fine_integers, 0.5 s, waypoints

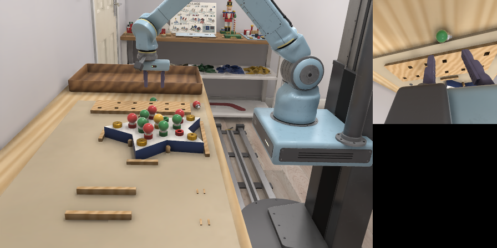R 589 -60 842, 0 -1 -100, -100 2 0, 47. Base. Camera 493 1129 1181, -4 -92 -38, -100 3 3
58891,-6017,84241,21909,-22361,96,4725,0,0,0

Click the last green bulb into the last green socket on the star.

58840,-6948,79397,22064,-22364,50,4671,2,3,0
